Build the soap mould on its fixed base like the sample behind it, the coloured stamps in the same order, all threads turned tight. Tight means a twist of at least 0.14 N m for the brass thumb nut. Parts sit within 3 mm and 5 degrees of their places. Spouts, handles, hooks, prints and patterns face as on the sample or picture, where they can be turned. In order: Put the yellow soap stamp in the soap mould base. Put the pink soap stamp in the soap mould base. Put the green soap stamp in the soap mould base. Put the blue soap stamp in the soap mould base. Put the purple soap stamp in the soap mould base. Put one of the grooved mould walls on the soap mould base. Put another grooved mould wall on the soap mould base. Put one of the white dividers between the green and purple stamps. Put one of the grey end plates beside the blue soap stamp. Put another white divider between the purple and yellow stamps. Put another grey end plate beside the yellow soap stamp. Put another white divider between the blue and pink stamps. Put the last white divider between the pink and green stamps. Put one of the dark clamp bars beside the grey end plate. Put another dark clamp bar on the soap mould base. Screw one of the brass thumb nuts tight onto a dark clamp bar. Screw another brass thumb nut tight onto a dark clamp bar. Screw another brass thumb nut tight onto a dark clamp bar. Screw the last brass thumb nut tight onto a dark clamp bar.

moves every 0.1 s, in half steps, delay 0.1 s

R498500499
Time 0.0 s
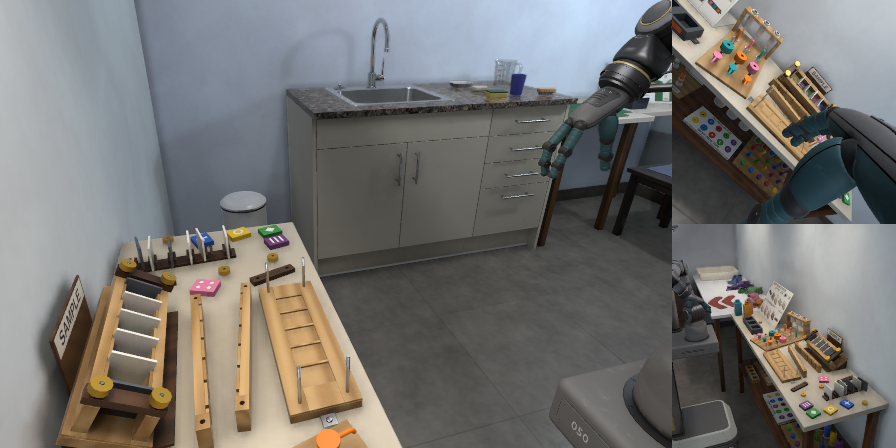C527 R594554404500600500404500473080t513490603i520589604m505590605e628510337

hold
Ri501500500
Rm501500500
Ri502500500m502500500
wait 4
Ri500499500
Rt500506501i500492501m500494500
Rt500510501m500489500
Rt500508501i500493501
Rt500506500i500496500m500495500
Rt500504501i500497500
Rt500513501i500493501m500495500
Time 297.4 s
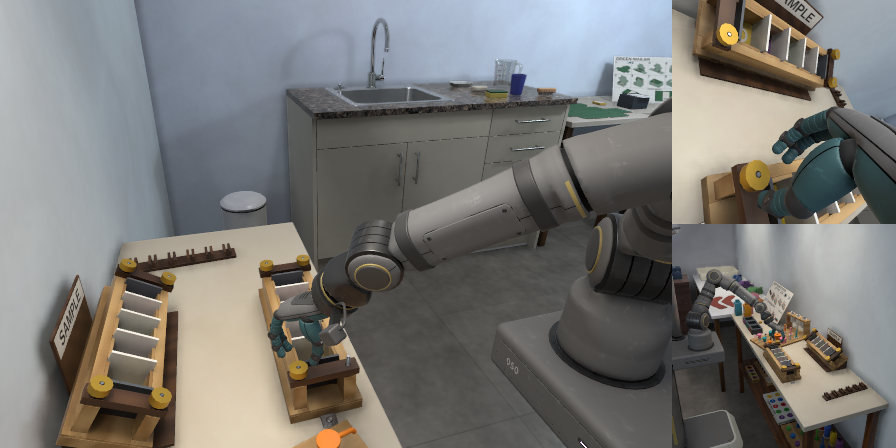C527 R492610365500600500415500553037t508513604i520563605m506563605e582526334

R499524496
R499520502t502502500
R499512502
R499506502
hold
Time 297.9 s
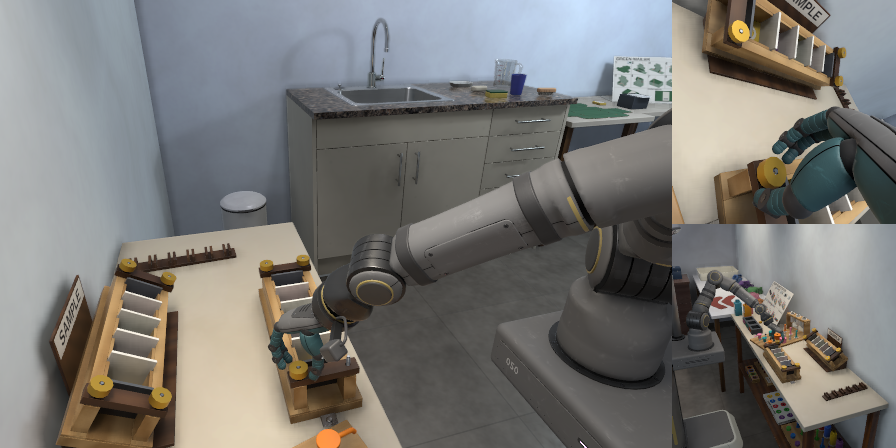C527 R492614364500600500415500553035t512515604i520563605m506563605e581527333

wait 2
Rt500505500i500495500m500496500
hold
Ri500495500m500496500
Rt500504500i500494500m500496500
Rt500504500i500495500m500496500
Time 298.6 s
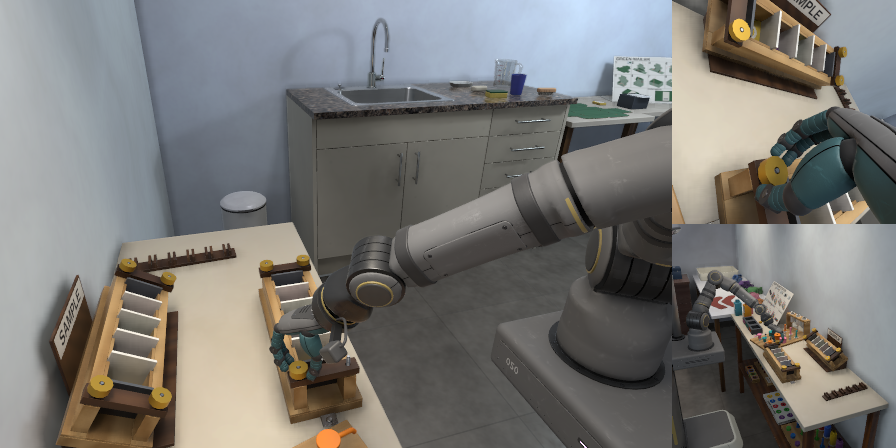C527 R492614364500600500415500553026t513520604i520558605m506559605e580527333

Rt500504500i500494500m500496500
Rt500499500i500500499m500496500
Rt500505499i499496499m500498500
Rt502518495i498490497m499493497
Rt503529489i497484495m499488495
Rt503523492i498487496m499490496
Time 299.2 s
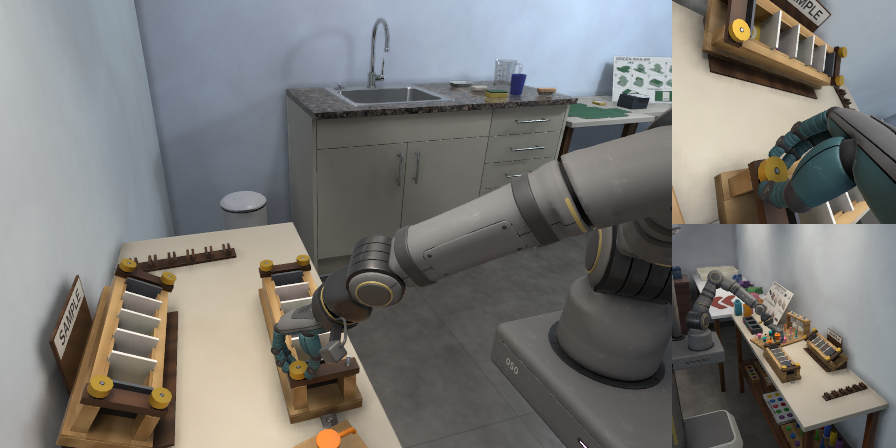C527 R492614364500600500415500553019t512523604i520555605m505555605e580527333

Rt503523492i498486496m500490496
Rt503522492
hold
hold
hold
hold
hold
Rt504522492
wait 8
R499500502498544499500
R499500502498590499500
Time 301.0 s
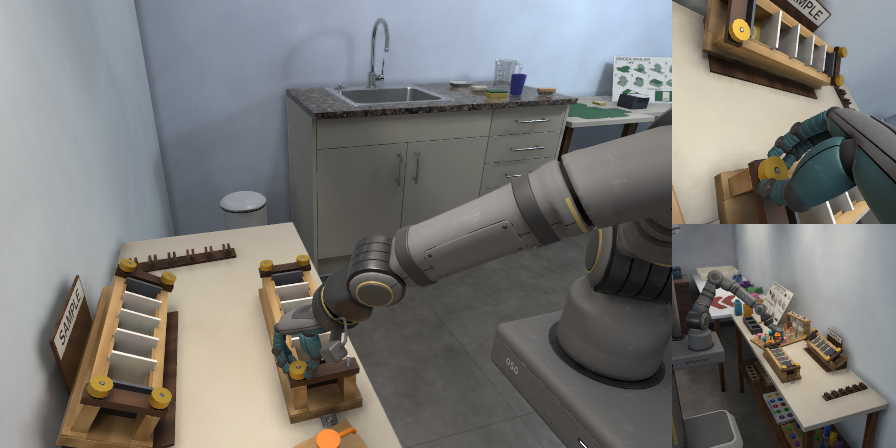C527 R492614364500600500418500557018t514523604i521554606m505554605e580528332

R498498499500626500500
R498498499502638501500
R500500500502642501500
R500500500503634499500
R500500500503596499500
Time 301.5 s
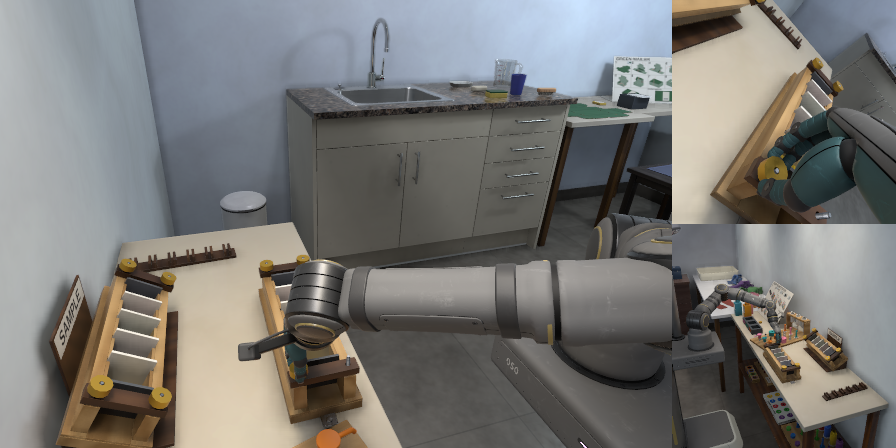C527 R492614364500600500498500600018t513523604i521554606m505554605e571554320

R499500502501552498500
hold
hold
hold
hold
R499498502500546500500
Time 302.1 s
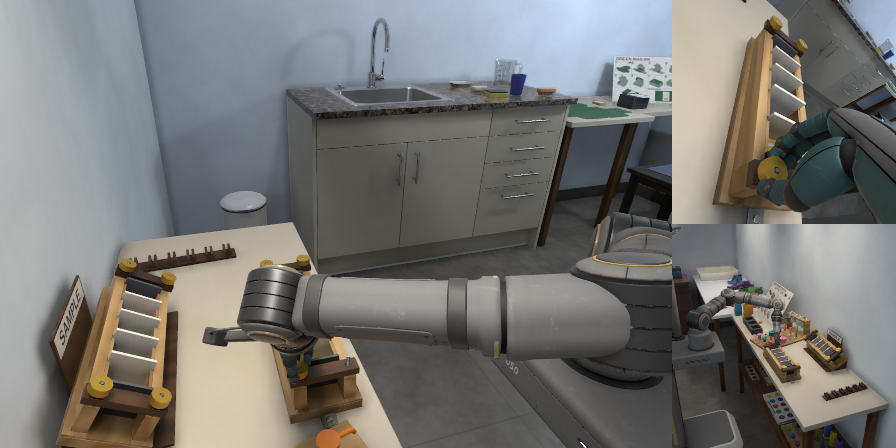C527 R492614364500600500521500598018t514523604i521554606m505554605e566557322

R500500500499592502500
R499500502500628500500
R499500502500630500500
R499498502499596497500
hold
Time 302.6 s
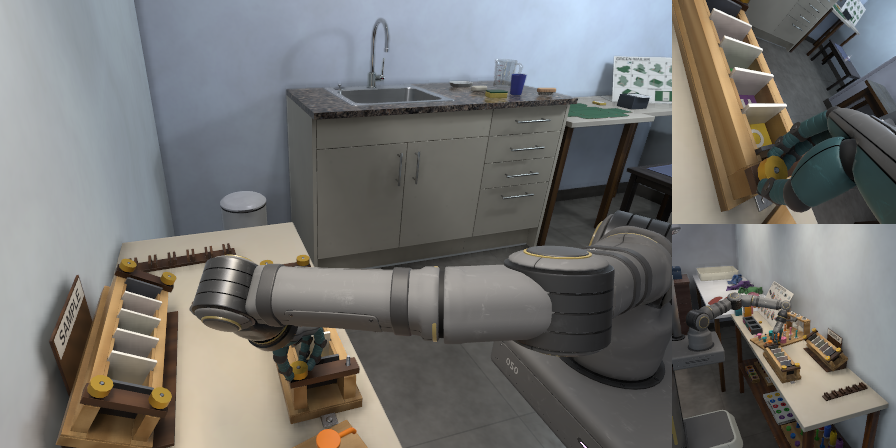C527 R492614364500600500577500564018t514523604i521554606m505554605e550562337

R501498503498520499500
hold
hold
R500498500500500500500
hold
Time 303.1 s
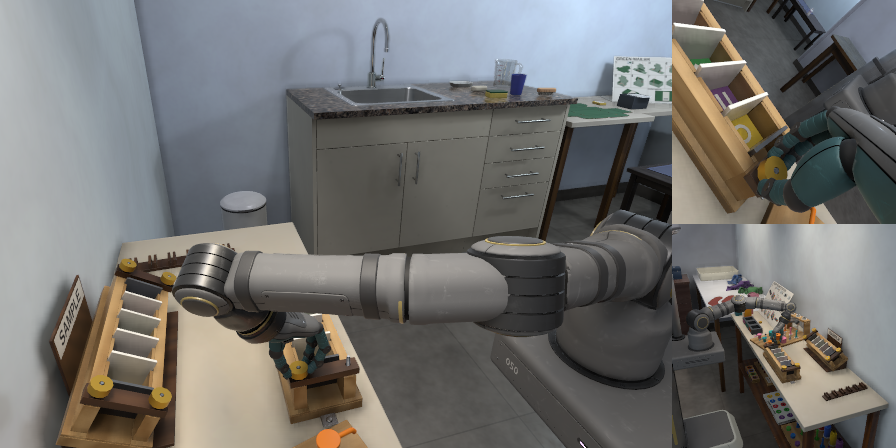C527 R492614364500600500586500551018t514523604i521554606m505554605e548562339

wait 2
R501500503500540500500e480492538
R501502503500578500500e466476579
R499498502500580500500
R499498502500552500500
Re494490523
